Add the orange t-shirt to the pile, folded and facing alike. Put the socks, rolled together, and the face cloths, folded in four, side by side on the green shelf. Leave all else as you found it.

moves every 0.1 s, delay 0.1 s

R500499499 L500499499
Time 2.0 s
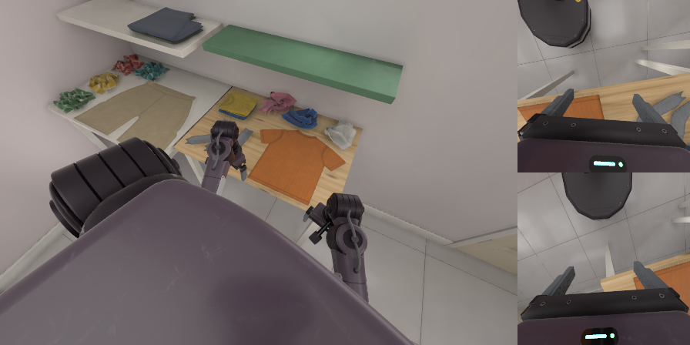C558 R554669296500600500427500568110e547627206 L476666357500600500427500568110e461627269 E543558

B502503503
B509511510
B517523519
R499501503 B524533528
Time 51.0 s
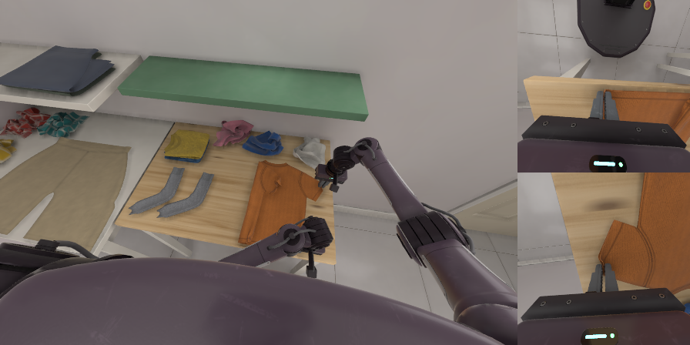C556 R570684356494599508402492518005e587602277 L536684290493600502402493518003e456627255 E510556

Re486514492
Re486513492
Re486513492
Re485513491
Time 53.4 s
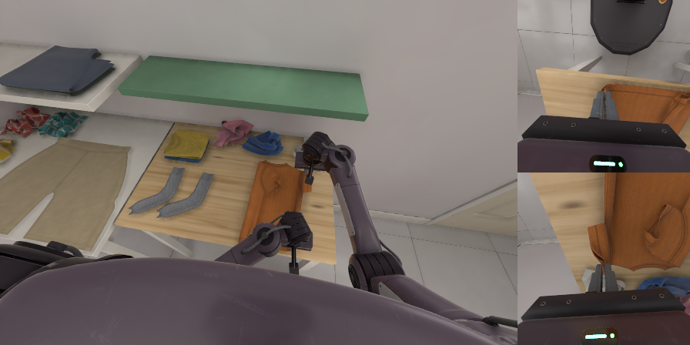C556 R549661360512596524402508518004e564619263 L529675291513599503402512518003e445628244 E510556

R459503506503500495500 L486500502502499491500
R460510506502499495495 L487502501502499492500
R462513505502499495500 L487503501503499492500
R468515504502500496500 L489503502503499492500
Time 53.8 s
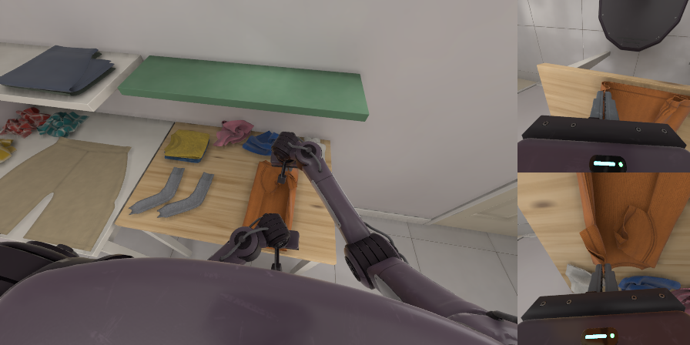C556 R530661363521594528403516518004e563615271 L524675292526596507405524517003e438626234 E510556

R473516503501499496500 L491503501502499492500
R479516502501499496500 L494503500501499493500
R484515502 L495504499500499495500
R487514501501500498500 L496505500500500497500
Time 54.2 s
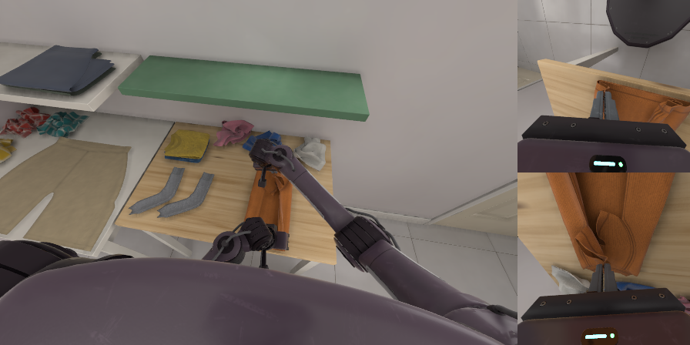C556 R518669365527592530404523518003e557610278 L520677293537592510408535517003e436623224 E510556

R489514500501499498500 L497505500500500497500
R491513500501499499500 L498505499499500497500
R494513500501500499500 L498505498499500498500
R496511499501500498500 L499504499500500498500
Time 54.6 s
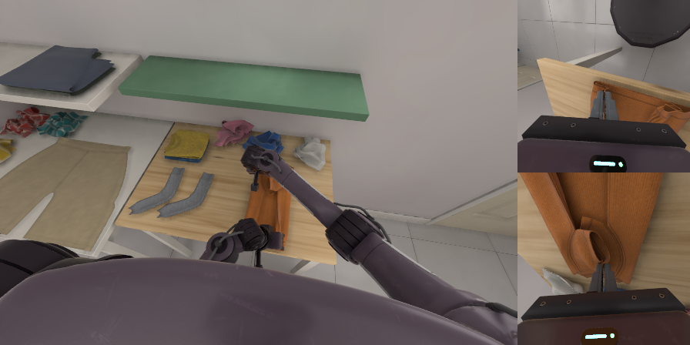C556 R513675366529590531405525517003e552607280 L518679293542590509410540517003e439621219 E510556

R498510499 L500504500500500498500
R499506499 L500503499
hold
hold
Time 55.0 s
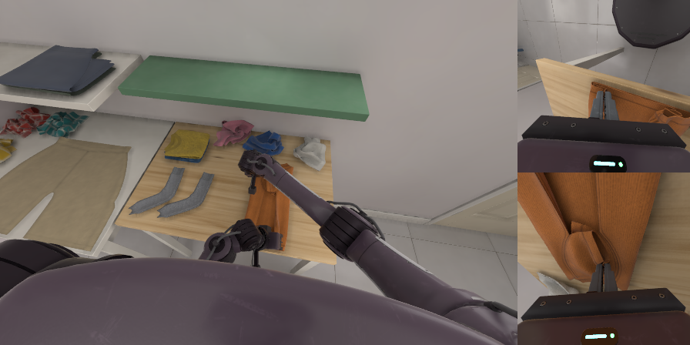C556 R512680366531590532405527518003e549605281 L518681293544589509411542516003e441621217 E510556

hold
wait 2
R502500498 L501500499
hold
hold
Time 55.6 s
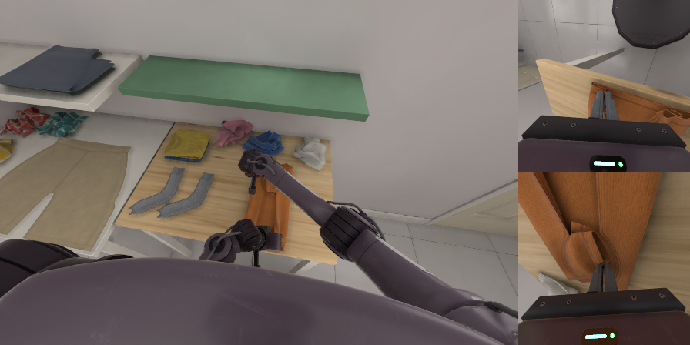C556 R512680366531590532405526518003e550606281 L518681293544589509411542516003e441621217 E510556

L501499499
hold
R501499499501500500521 L501499500500500500521
hold
R500500499500500501500 L500499499500500501500
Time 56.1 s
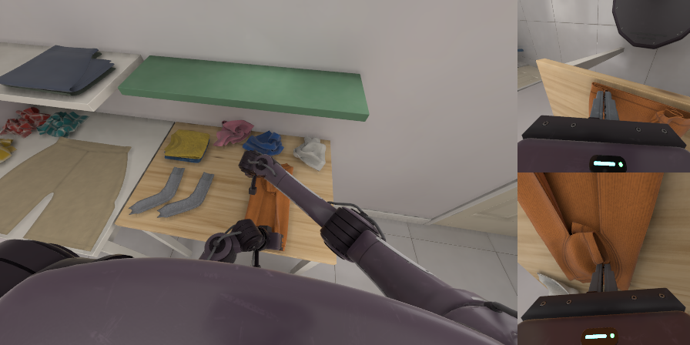C556 R512680366531590532405526518003e550606281 L518681293544589509411542516003e441621218 E510556

R499499499 L500499498501500502500
R499498499500500502500 L499499499501500503500
R499498499 L498499500501500503500
R499499499500500502500 L499499500501500503500
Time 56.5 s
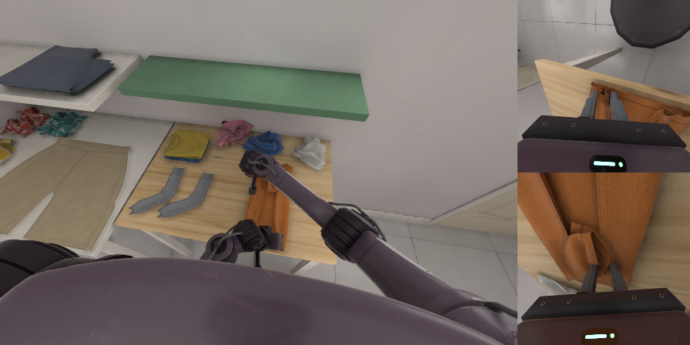C556 R512680366529590532405525518024e551606281 L518681293541591510410539517024e439621219 E510556

R497499499500500502500 L499499499501500503500
R497499500500500502500 L498499499501500503500
R495498500500500503500 L497499500501500503500
R494498499500500503500 L497500500501500504500
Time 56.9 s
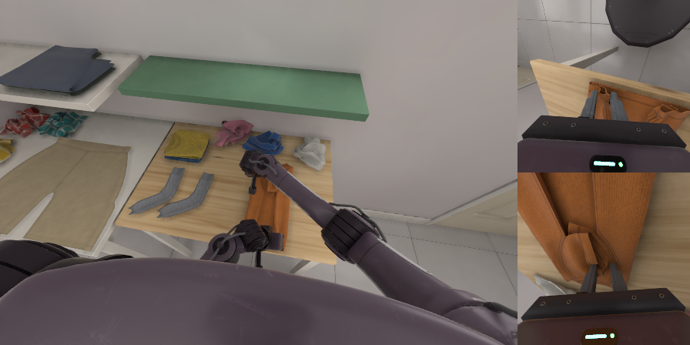C556 R510680366527591532404522518024e550606280 L517680293537592511408535517024e435622222 E510556

R491498499499500503500 L495500500501500506500
R488499500498500503500 L492500501501500506500
R487499499498500504500 L490501501501500506500
R489497497498500504506 L489500501501500506506
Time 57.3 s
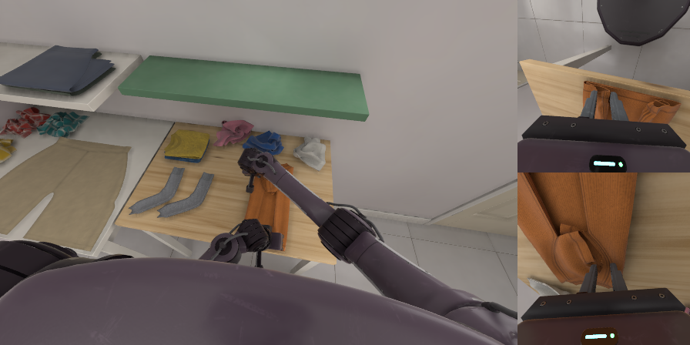C556 R506680366522593530403518517024e548606281 L514680294530595512406528518024e431623227 E510556

R495495496498498503500 L488497501501503506500
R498491496498495502500 L487493502501506507500
R501485494497493502500 L487488504501507507500
R501483494497493502500 L488485505501507506500
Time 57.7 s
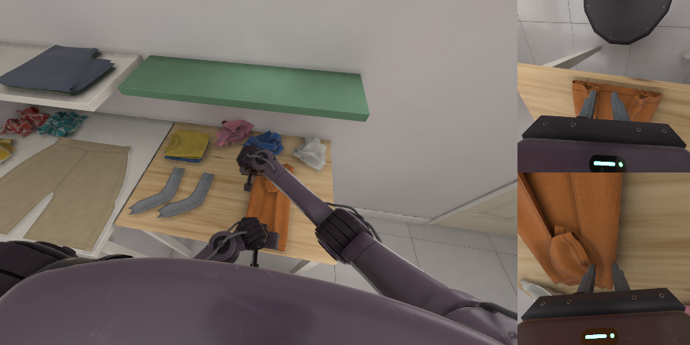C556 R503678365517594528402514513030e547606280 L509679295521597512404518522030e427623231 E510556

R502489496 L493490502
hold
hold
hold
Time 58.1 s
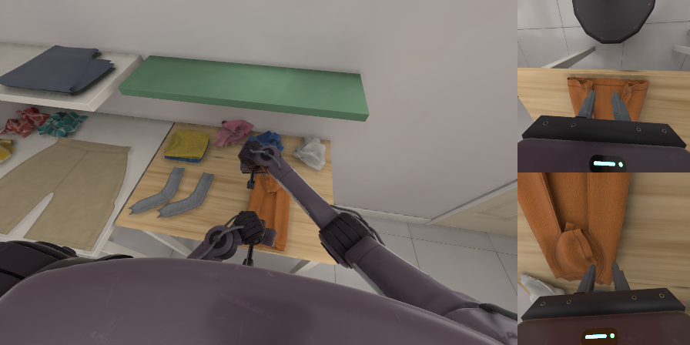C556 R503673364514596526401512507030e549608279 L505675297517598512405513528030e428623231 E510556

hold
Le503499497
Re500494505
Re501490510
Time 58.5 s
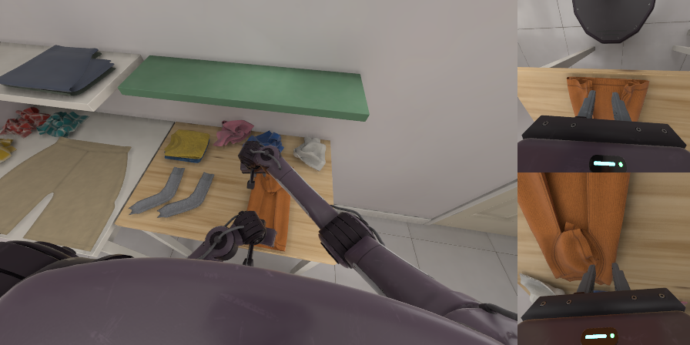C556 R503673364514596526401512507030e549608279 L505675297517598512405513528030e428623230 E510556

Re501488513
Re500487513
Re499485514
Re499484514
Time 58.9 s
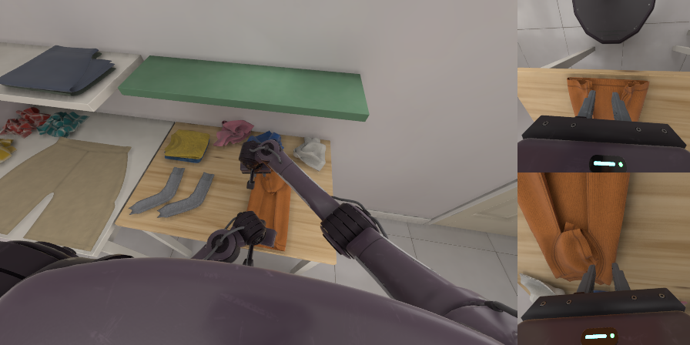C556 R503674364514595526401513507030e550604283 L505675297517598512405513528030e428623230 E510556

Re497483514
Re496481514
R500499499e495481513
Re494481512
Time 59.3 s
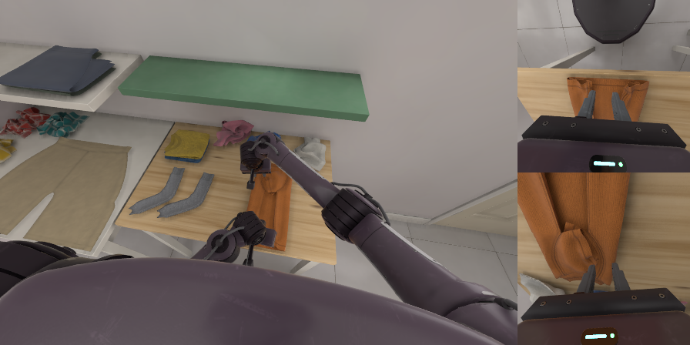C556 R503674364514595526401513507030e550597289 L505675297517598512405513528030e428623230 E510556

Re494481511
Re493482510
Re492483508
Re491483507
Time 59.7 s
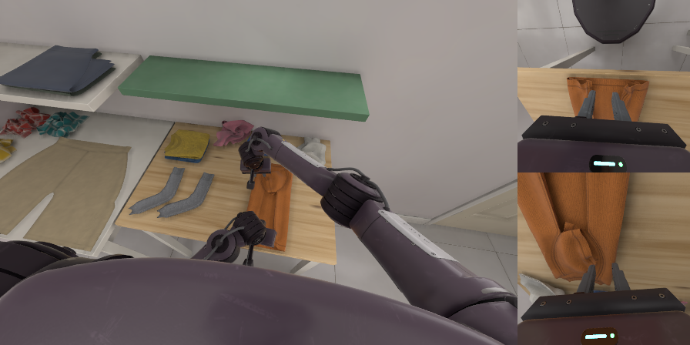C556 R503673364514595526401512507030e548589294 L505675297517598512405513528030e428623230 E510556

Re491484506
Re491485505
R500497498500499500508e493486505 L499498499500501501508
R501490496498496500500e504488506 L493492502501505503500e501501504
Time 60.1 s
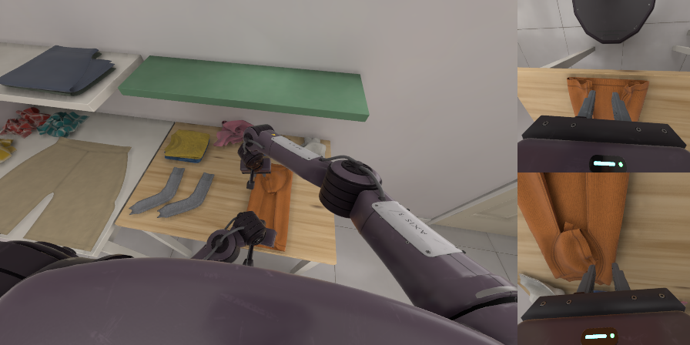C556 R503674364514595526401512507030e545582296 L505675297517598512405513528030e428623230 E510556

R502483493497492501500e515490506 L487485506501509505500e499501506
R506482492497487501500 L483483508501512504500e503500499
R509484491497484500500 L481484508501515503500
R514484491497483499500 L479486510501516502500
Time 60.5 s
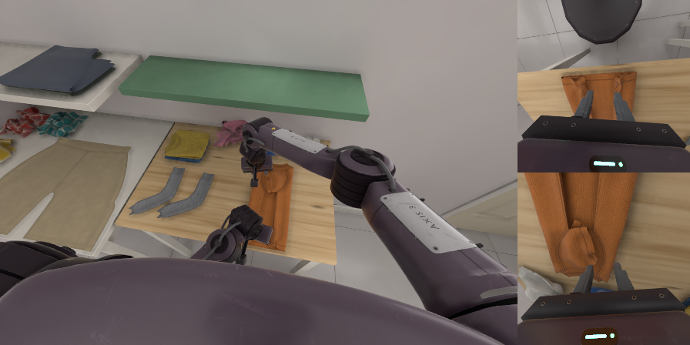C556 R504668362510596525401512495038e551577299 L500670299513598512408508540038e428623230 E510556

R518485490497482499500 L477486512501517502500
R522486489497482499500 L477487513501517502500
R525486488497482499500 L477487514501516502500
R527487488497482499500 L478488515502516502500
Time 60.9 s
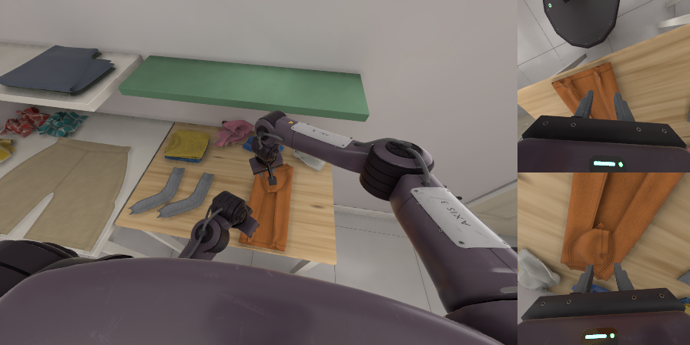C556 R511662358505597523406513468038e565574300 L490664305514599509421505562038e436622223 E510556

R528488489497483499500 L480489516502516502500e519504506
R527489490497483500500 L483490516501516503500e518505512
R525491491497482500500 L485490516501516503500e519505515
R523493493498483499500 L490492516501516502500e516505517
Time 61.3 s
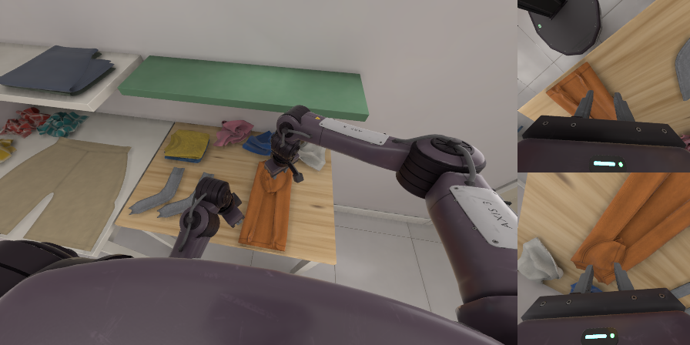C556 R523656353500598519419511443038e580570298 L481660312513599508439502579038e446623223 E510556

R520495493498484499500 L494493516501516501500
R517496495498485499500 L498494516502514501500
R514498496499487500500e512492496 L501495516502513501500
R512498496499489500500 L502496518502512501500
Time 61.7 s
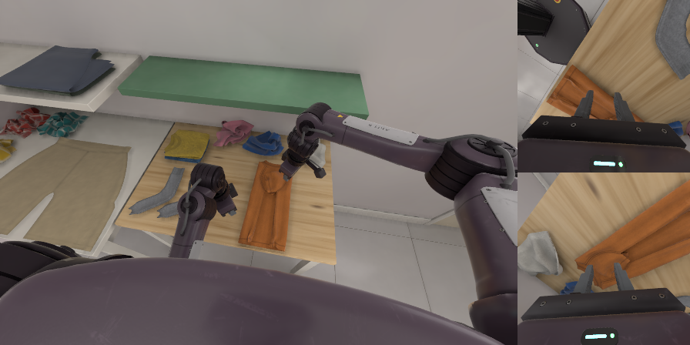C556 R532654351497599516436510424038e589566295 L478657320513599507459499591038e453625230 E510556

R512498497500491500500 L503496519502511500500
R511498498500491500500 L503496520502511500500
R511498497500491500500 L504496521501511500500
R510498497500491501500 L504496522501510500500e503502527
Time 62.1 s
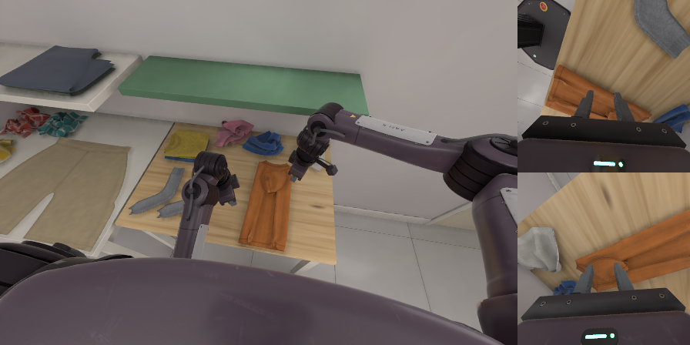C556 R537654350495599514448510415038e594564293 L479655328513599507476497597038e457626239 E510556

R509499497500491501500 L503496523502510500500
R508499497500492500500 L503497523502509500500
R507498497500492500500 L504498522502509500500
R507498498500492500500 L504498522502509500500e500498526
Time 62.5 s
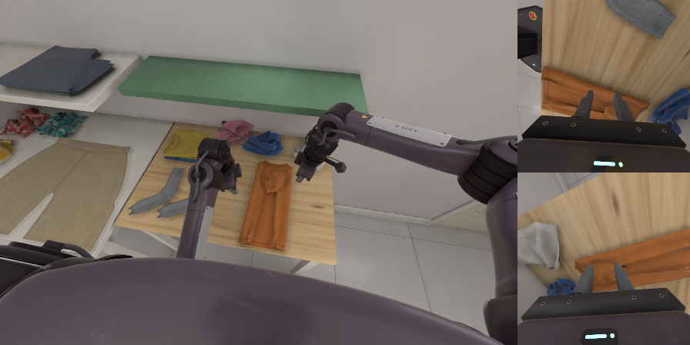C556 R541653349492599513460509409038e598563291 L481654339514599506491495599038e460627250 E510556

R506499498500493500500e504502497 L504498522501508500500
R505499498500494501500e504503497 L503498521501508500500
R504499498500494501500e503500498 L503498520502507500500
R503499498501494500500e501501499 L503498519502507500500
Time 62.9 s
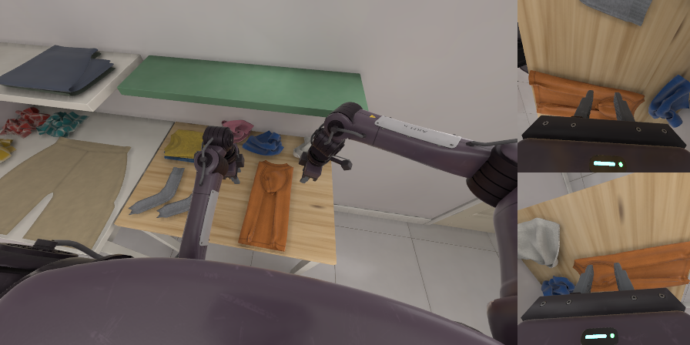C556 R544653348490599512471509405038e601563289 L482653349515599506505494600038e461625260 E510556

R503499498501494500500 L503499517501506500500
R503499498500495500500 L503499516501505500500
R502499499500496500500 L502499514501505500500
L500499508
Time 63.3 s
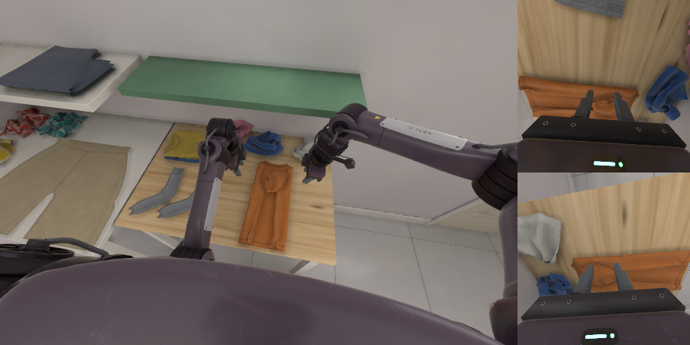C556 R546653348488599512479509403038e602563288 L484653357515599506514492599038e462623267 E510556

hold
hold
hold
hold
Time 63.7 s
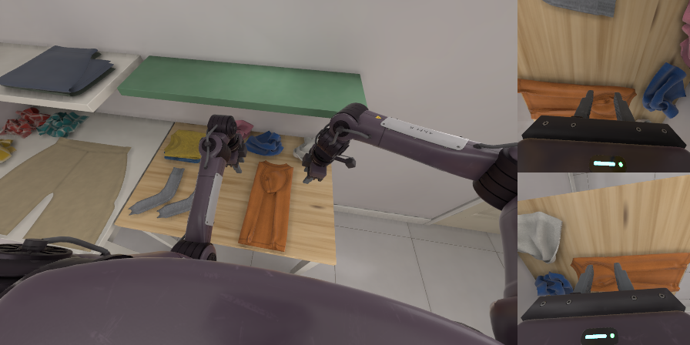C556 R546653348488599512481509402038e602563288 L484653359516599506517491598038e463623269 E510556

hold
hold
hold
R499496500503500498503 L502496499504500501503
R500492501507500497500 L507492499508500501500
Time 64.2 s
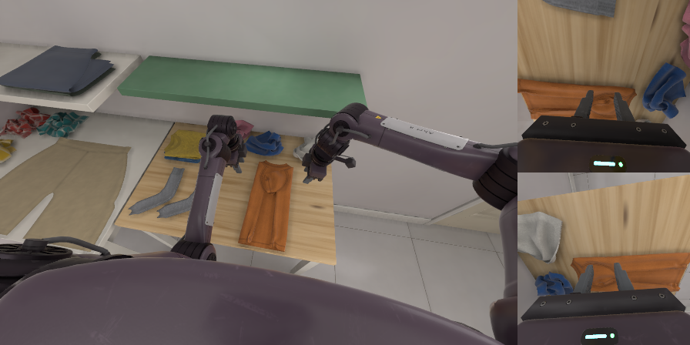C556 R546653348488599512481510402038e602563288 L484653359515599507516491598038e463623269 E510556

R501489501510501496500 L510489499511499501500
R502488501511502495500 L512488499513499501500
R502488501512502494500 L513488500513499501500
R501488502512501494500 L513488501513499501500
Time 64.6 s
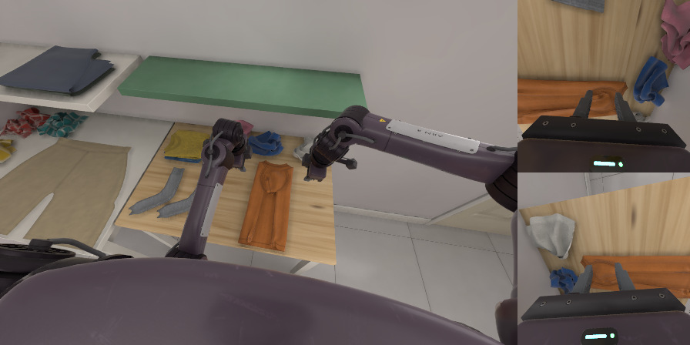C556 R547648349495596527481526405041e605561286 L489648360513596524516474595041e458625265 E510556

R501489503510501495500 L511489501512499501500
R501491502508501496500 L509492499509499500500
R500495500 L505495499505499500500
L501498499
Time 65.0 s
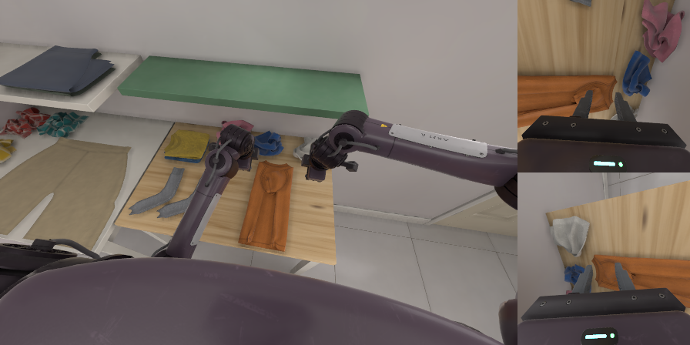C556 R547644350502591540482540410041e606560285 L494644360512591539515460590041e449626263 E510556

hold
hold
hold
Re500508499
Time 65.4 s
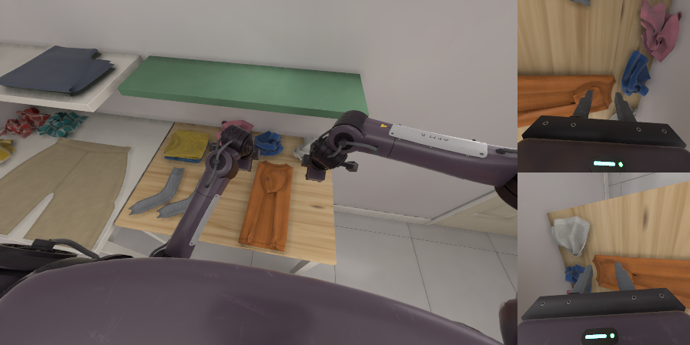C556 R547644350503591540481540410041e606560285 L494644360511591539514459590041e448626263 E510556

R499499499e502522495
R500499499501500500500e502529492
Re499529493
Re497528493
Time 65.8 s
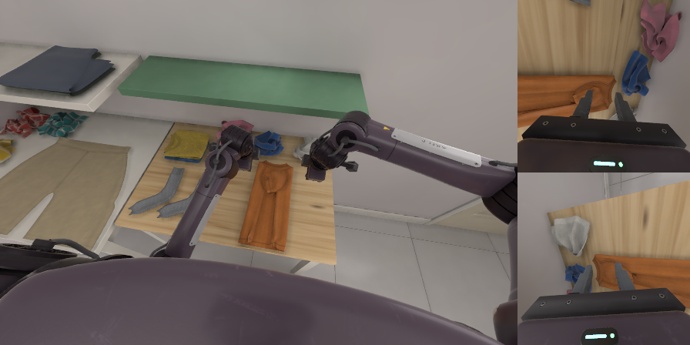C556 R547644350502591541482540410041e607567283 L494644360511591539514459590041e448626263 E510556

Re495535491
Re493531492
Re492527493
Re490527493
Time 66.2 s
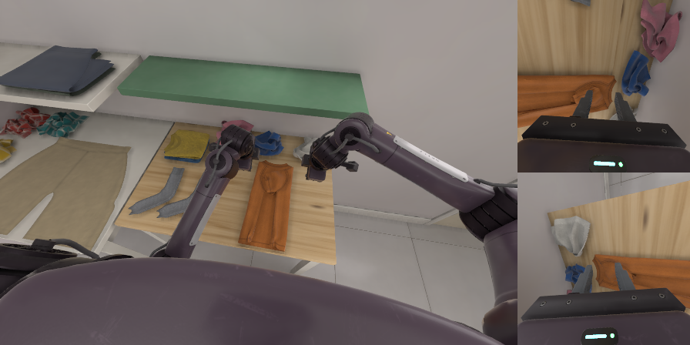C556 R547644350502591541482540410041e606579279 L494644360511591539514459590041e448626263 E510556

Re488526493
Re487525493
hold
hold
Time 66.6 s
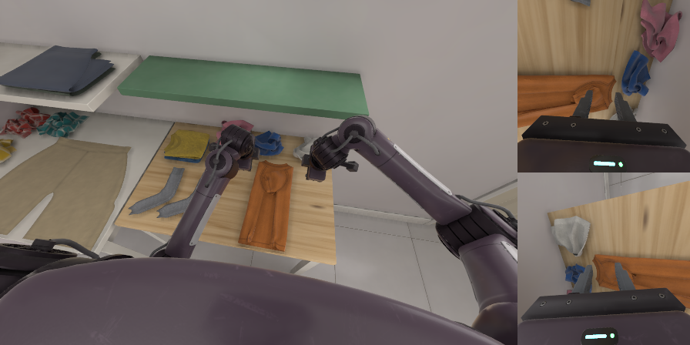C556 R547644350502591541482540410041e602591275 L494644360511591539514459590041e448626263 E510556

hold
hold
R499499500e497503500
R494498501501498500500e495505500
R485496504503496501500e493508499
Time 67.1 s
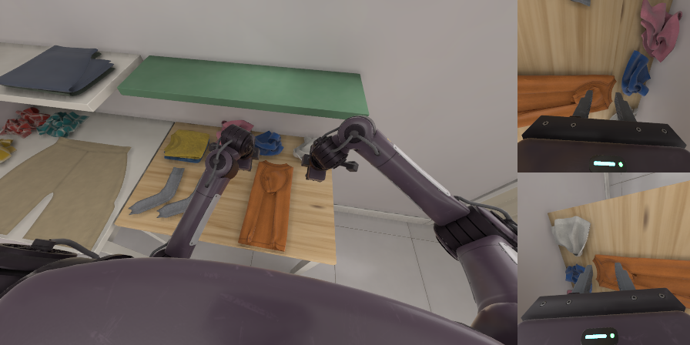C556 R547644351502591541482541411041e601592275 L494644360511591539514459590041e448626263 E510556

R477493508506495502500e490513498
R471489511508493503500e486518496
R468485512510492503500e483522493
R469482513511493502500e480524490
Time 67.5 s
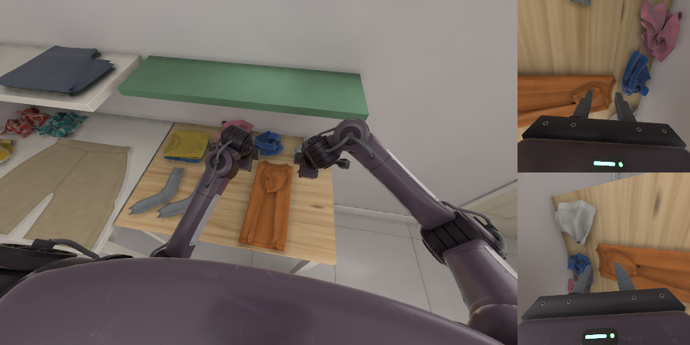C556 R538641354496588548488547413041e596598274 L494644360511591539514459590041e448626263 E510556

R475481513511495502500e476526487
R483481512510498501500e474528483
R493483509507501500500e472527481
R504488504504503499500e471525478
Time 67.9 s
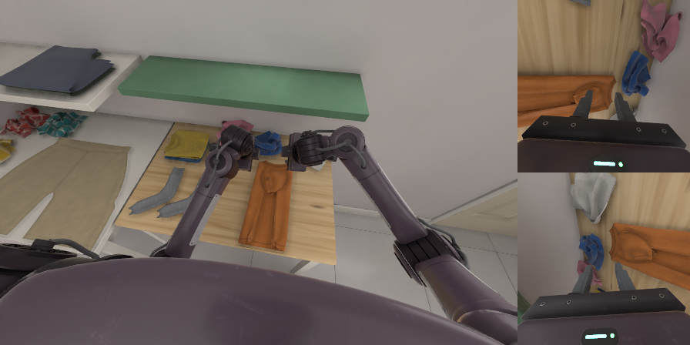C556 R528634361490579560493560420041e586609268 L494644360511591539514459590041e448626263 E510556

R515496499500505498500e472523476
R523504493496506497500e473520475
R527510487493506497500e475516475
R528516482491506497500e477513476
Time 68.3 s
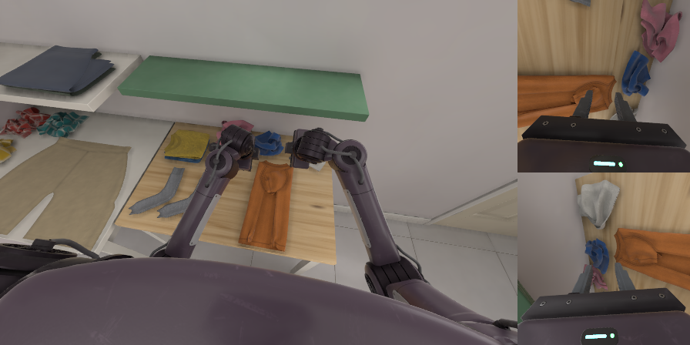C556 R533632361496580560488560421041e572620258 L494644360512591539514459590041e448626263 E510556

R527519479490505498500e480510479
R523520478490504499500e483507482
R518517480491503500500e487504486
R512512484493502500500e491502491
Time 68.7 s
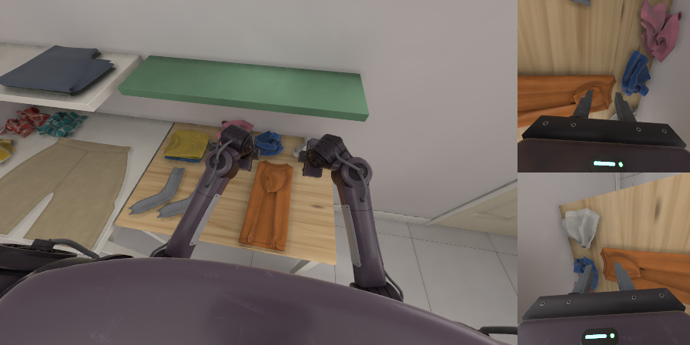C556 R545640352502588547483547413041e562625247 L494644360512591539514459590041e448626264 E510556

R507506490496501500500
R502502496
hold
R500500499
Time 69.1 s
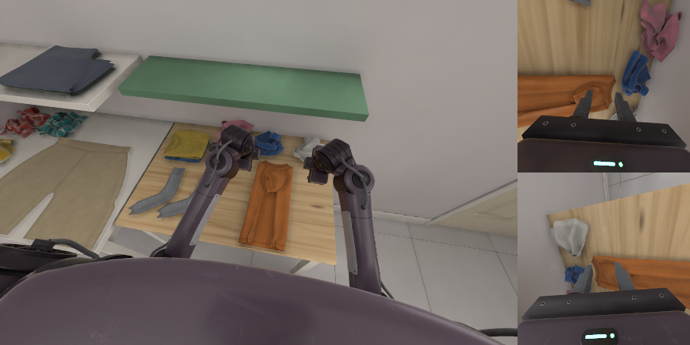C556 R549644348502591541481541411041e559626244 L494644360512591539514459590041e448626264 E510556

hold
B501501500
B507505500
B516511500
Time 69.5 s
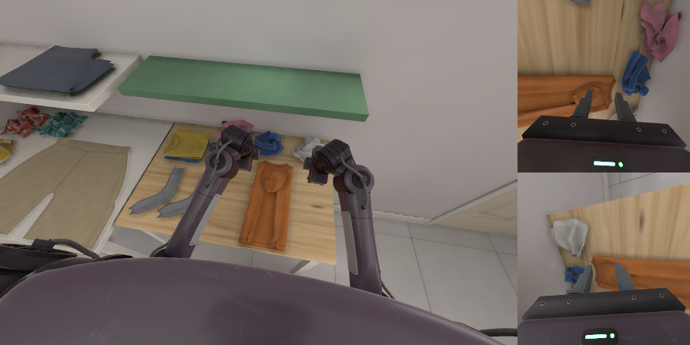C556 R549644348502591541481541411041e559626244 L494644360511591539514459590041e448626264 E510556

B520515500
R497501504499500499500 B516513501
R498499500
hold
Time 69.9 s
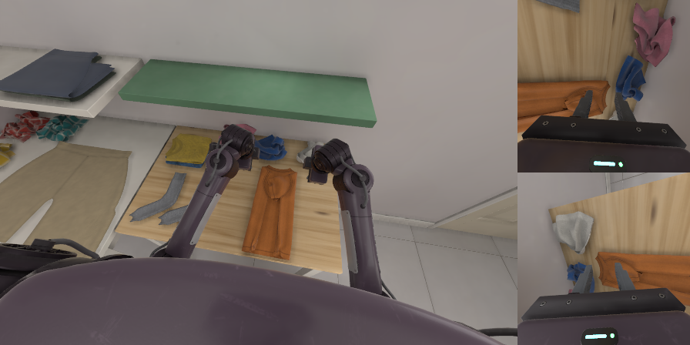C556 R549645348503591540481540410041e560626243 L494645360511591539514460590041e449626263 E510556

hold
hold
hold
hold
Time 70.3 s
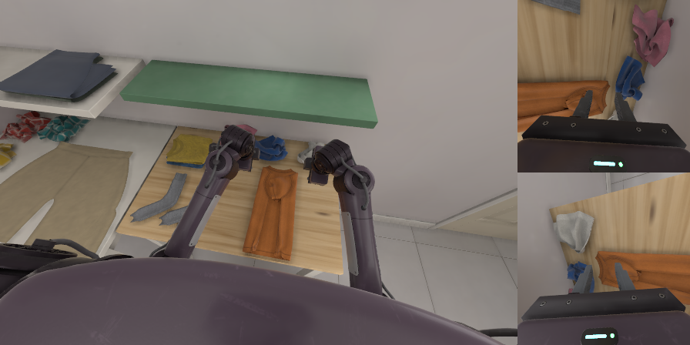C556 R548644348503591541481541411041e559626245 L494644360511591540515459590041e448626265 E510556

hold
hold
hold
hold
